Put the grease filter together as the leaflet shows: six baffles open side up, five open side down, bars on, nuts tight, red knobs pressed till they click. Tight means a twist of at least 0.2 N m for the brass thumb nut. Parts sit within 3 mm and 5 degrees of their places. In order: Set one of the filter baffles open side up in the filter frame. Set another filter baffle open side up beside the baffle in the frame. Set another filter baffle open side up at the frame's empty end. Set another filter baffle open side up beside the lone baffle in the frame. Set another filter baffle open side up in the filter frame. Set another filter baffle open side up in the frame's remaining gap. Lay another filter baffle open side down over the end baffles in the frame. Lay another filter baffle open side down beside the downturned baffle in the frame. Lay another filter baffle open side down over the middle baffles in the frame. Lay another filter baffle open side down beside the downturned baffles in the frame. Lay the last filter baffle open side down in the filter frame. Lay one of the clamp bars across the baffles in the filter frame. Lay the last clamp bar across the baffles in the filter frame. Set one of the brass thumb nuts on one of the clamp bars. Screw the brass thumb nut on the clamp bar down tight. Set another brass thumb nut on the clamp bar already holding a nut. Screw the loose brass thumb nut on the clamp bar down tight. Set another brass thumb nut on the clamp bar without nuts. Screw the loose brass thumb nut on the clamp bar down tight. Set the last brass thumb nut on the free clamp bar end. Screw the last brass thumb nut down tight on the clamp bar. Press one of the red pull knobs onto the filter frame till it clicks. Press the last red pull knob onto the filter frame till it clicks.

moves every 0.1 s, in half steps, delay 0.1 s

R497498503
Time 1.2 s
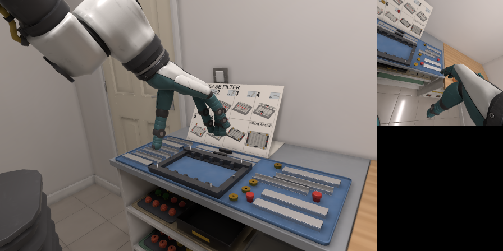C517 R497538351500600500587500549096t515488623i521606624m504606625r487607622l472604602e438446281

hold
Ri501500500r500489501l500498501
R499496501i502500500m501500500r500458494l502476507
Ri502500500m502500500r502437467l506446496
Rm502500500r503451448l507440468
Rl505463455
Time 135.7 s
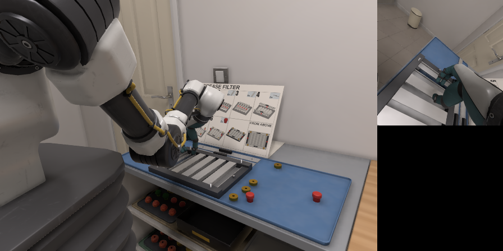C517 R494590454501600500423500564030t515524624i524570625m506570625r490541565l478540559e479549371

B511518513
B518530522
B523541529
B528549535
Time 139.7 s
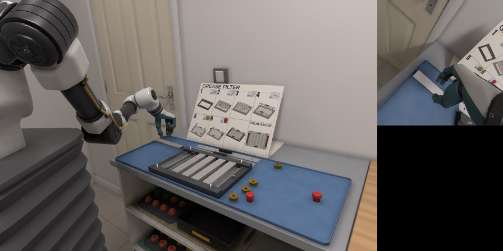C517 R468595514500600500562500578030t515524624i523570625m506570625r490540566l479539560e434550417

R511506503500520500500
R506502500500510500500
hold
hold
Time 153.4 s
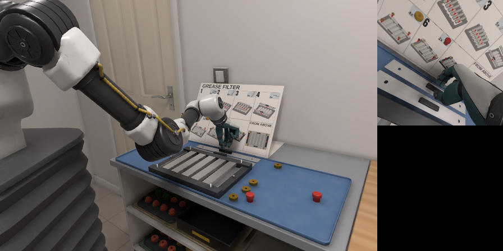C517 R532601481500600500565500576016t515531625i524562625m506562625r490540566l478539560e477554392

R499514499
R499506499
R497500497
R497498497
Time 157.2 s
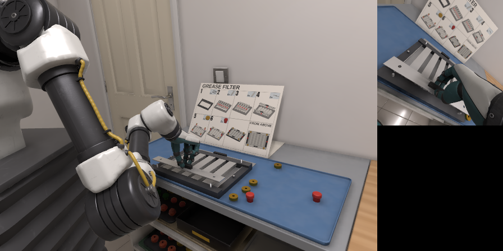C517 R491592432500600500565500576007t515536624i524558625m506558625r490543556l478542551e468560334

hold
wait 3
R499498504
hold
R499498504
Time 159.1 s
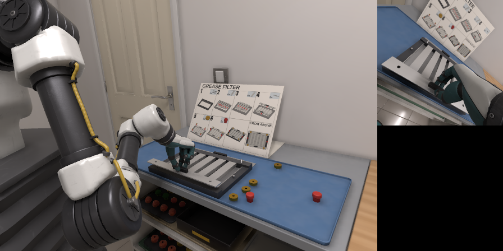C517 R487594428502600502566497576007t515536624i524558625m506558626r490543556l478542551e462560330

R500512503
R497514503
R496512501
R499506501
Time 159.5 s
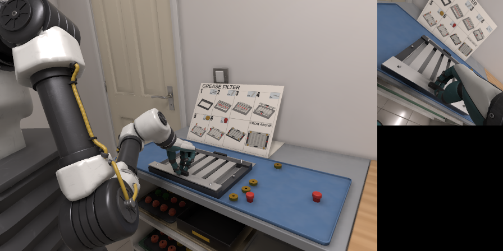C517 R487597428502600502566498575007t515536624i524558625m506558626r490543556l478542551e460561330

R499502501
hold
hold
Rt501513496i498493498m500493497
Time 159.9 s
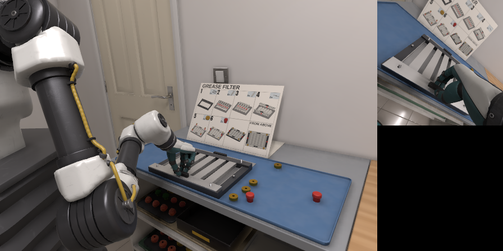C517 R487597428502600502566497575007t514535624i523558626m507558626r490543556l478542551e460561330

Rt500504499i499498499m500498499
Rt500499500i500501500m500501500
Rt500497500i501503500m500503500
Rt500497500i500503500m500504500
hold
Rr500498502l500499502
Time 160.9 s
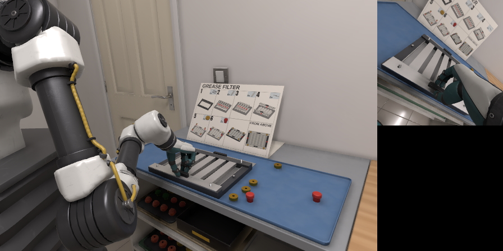C517 R487597428502600502566498575015t514532624i524562625m506563626r490541562l478540556e460561330

R511474517r500500502l500500502
R525474534r500500502
R542480554
R555488569r500500502l501500501
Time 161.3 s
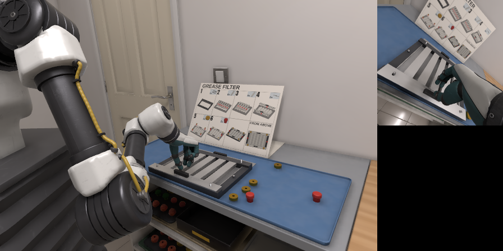C517 R493592434502600502565497576015t514532624i524562625m506562626r490541565l478540558e469560336

R563492581r500499501l501500501
R566494584497500500500
R566496584l500499501
R568498582
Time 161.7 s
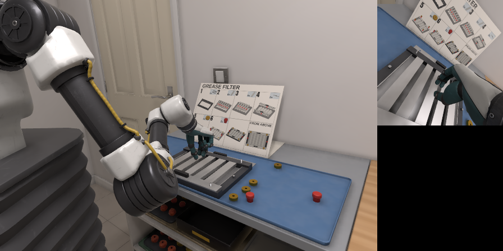C517 R507592451501600500566499576015t514532624i524562625m506562626r490540566l479539559e477560355

R563500578500498500500
R561504575
R552510564t501499500
R544512552
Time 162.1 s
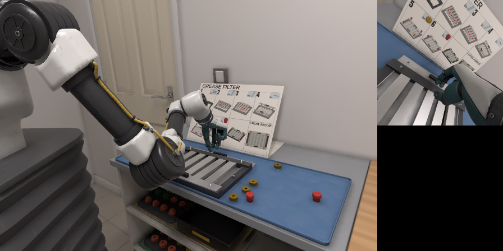C517 R522593468500600500565500576015t515531624i524562625m506562626r490540566l478539560e478559373

R530510538
R518506527
R507502513500500500500
hold
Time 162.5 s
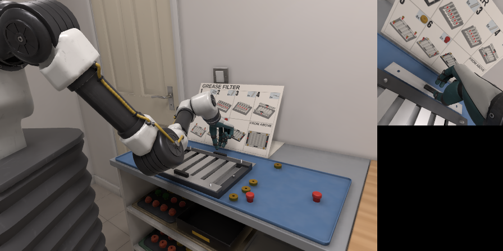C517 R526595473500600500565500576016t515531624i524562625m506562626r490540566l478539560e478557381

hold
R497496497
hold
hold
hold
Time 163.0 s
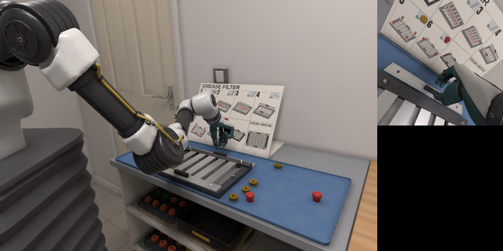C517 R526595473500600500565500576016t515531624i524562625m506562626r490540566l478539560e478557381

hold
R499496496
hold
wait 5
R497512500
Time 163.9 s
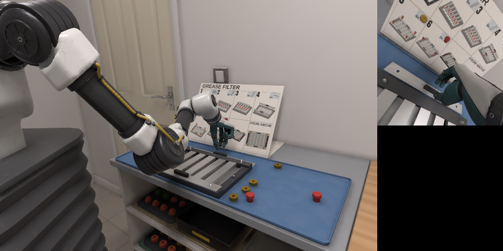C517 R526595473500600500565500576016t515531624i524562625m506562626r490540566l478539560e478557381

R497526500501500499500
R497530500
R499522499
R499512499
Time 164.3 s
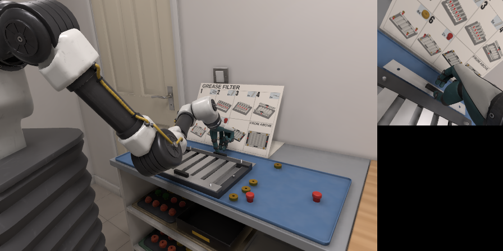C517 R526600473500600500565500576016t515531624i524562625m506562626r490540566l478539560e476558381

R499506499
R499502501
R499500501
hold
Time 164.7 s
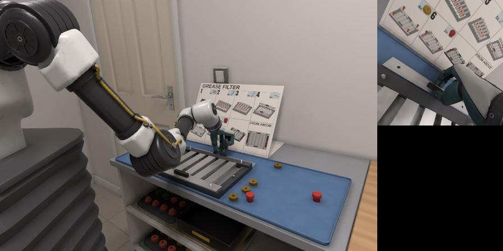C517 R526602473500600500565500576016t515531624i524562625m506562626r490540566l478539560e476559381

hold
hold
Rt500505500i500495500m500494500
hold
Rt500501500i500494500m500494500
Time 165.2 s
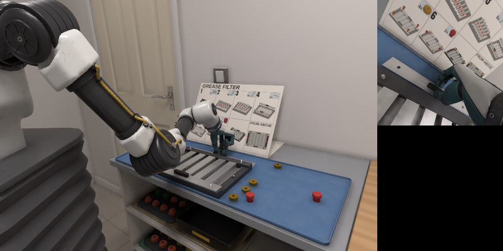C517 R526603473500600500565500576010t515533625i524559626m507558626r490540566l478539560e476559381

Ri500494500m500499500
Rt500503499i500499499m500497498
Rt501511497i499497498m499495497r500500499l500501499
Rt501517495i498495498m499493497r500500497l501500497
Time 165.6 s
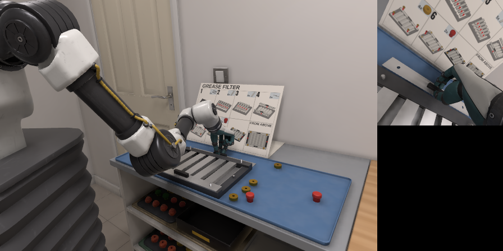C517 R526603473500600500565500576008t515533624i524557625m506556625r490540565l478539559e476559381

Rt502520493i498492497m499492496l501501497
R499492499m500491496r500500497
R499484499t502518494r500500497l501501498
R497468500l500500498
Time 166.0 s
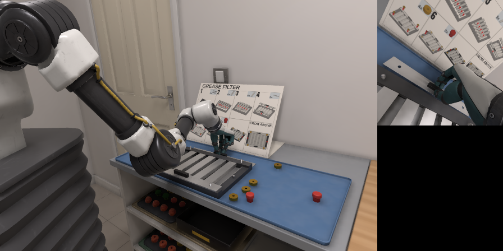C517 R526602473500600500565500576007t515535624i523557625m507557626r490540562l479540556e476558381

R497450500r500500497l500500498
R496442496
R490446490r500501497l500501498
R486462486
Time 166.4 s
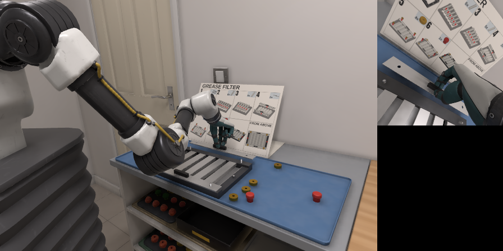C517 R525591472501600500565499576007t515535624i524557625m507557626r490540558l479541553e479557379

R484480484
R484492484r500501499l500501498
R489496486
R493500493
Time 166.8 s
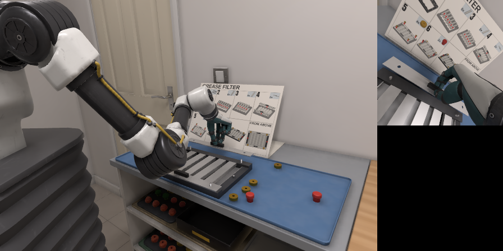C517 R523590469501600500565499576007t515535624i524557625m507557626r490541557l478542551e480558376

R496510496r499501499
R496510499
hold
hold
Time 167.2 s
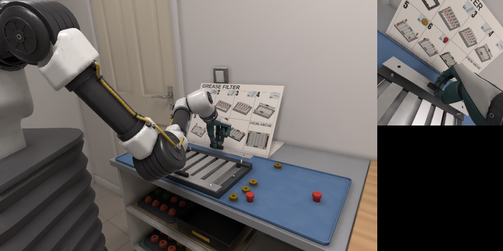C517 R522592469501600500565499576007t515535624i524557625m507557626r490542556l478542551e479558375

hold
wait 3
R484496484
R475498472500500497500
R480500475
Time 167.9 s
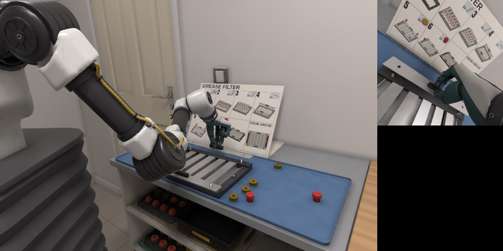C517 R521592467501600500565499576007t515535624i524557625m507557626r490542556l478542551e479559372

R490500490501498499500
R497504500
R499508501500500500500
R499512501
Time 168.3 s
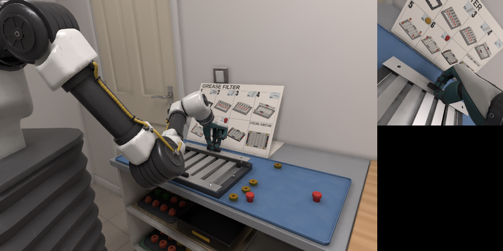C517 R519593465502600501564498577007t515535624i524557625m507557626r490542556l478542551e478560370

R497512500
R497510497
R497506497
hold
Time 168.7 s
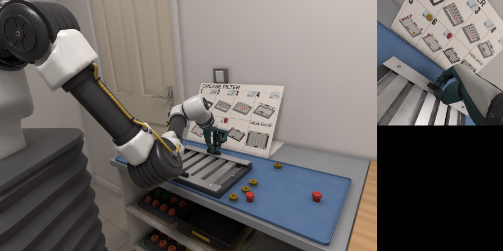C517 R519596465502600501564498576007t515535624i524557625m507557626r490542556l478542551e477560370

hold
hold
Rt501509498i499496499m499495498
Rt500501500i500499500m500499500
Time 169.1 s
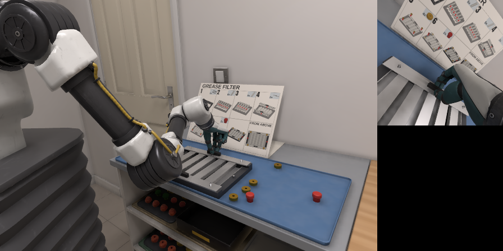C517 R519596465502600501564498576007t515535624i524557625m507557626r490542556l478542551e477560370

Rt500498500i500502500m500502500
Rt500496500i500504500m500504500
Rt500490499i501512500m500512499r500499502l500499501
Rt500489500i500512500m500513500r501497503l501497503
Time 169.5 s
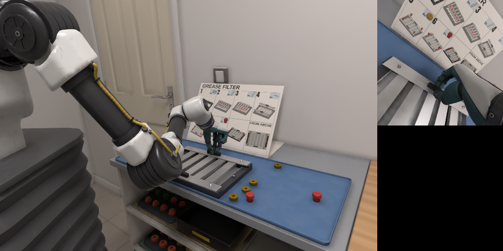C517 R519596465502600501564498576014t515531625i524560626m507560626r490542556l478542551e477560370

Rt500494500i500508500m500508500r500499506l501498505
Rr500500504
Rm499500500r500499503l500500502
Rr500500502l500500502
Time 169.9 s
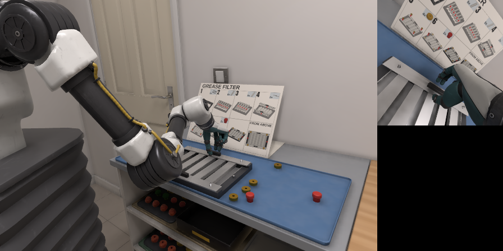C517 R519596465502600501564498576032t515523625i524570626m506570626r490540563l478539556e477560370

R499494501r500500502
R499486501r500500502l500500502
R507478496500504500500r500500502
R524476487500510500500r500500502l500500502
R548480477500518500500
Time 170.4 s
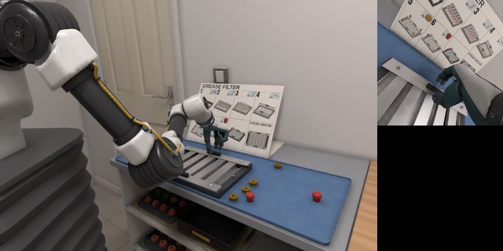C517 R521593464502600501567498574032t515523625i524570626m506570626r490540565l478539558e479559369

R572486468500526500500l501500501
R589490462500532500500
R593494461500536500500
R595494459500536500500
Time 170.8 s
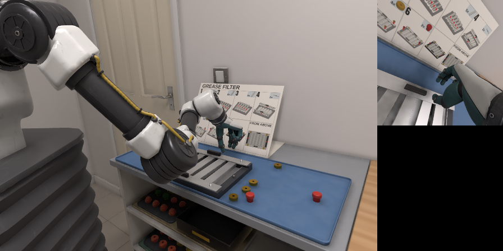C517 R537592457501600500579499561032t515523625i524570626m506570626r490540566l479539559e489552366

R596496458500536500500
R595498459500536500500
R591504461499536501500
R581510465500532500500
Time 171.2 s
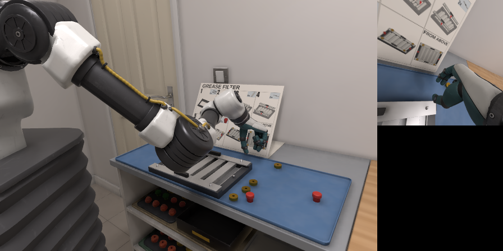C517 R557592449500600500593500537032t515523625i524570626m506570626r490540566l479539559e496546368

R567516470500526500500
R552516476500520500500
R537510483499514499500
R521504490500510497500
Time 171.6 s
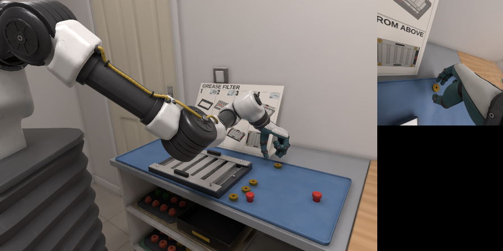C517 R571596443499600500598501520032t515523625i524570626m506570626r490540566l479539559e497544374

R507500496
hold
hold
hold
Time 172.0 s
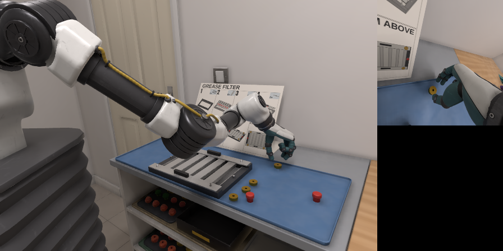C517 R573596442500600500599500517032t515523625i524570626m506570626r490540566l479539559e496544375

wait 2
R497514500
R496530499499500501500
R496534499
R497524500
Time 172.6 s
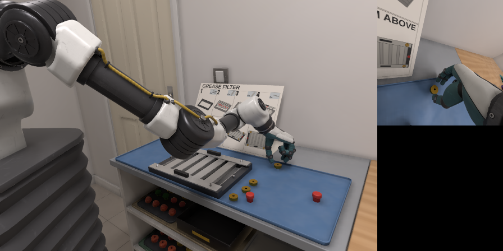C517 R573602442499600500599501517032t515523625i524570626m506570626r490540566l479539559e494545377

R497514500
R497506500
hold
hold
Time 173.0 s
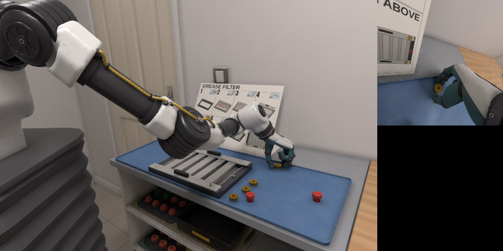C517 R573605442499600500599501517032t515523625i524570626m506570626r490540566l479539559e493546379

hold
Rt500506500i500494500m500494500
hold
Rt500505500i500494500m500494500
Rt500505500i500494500m500494500
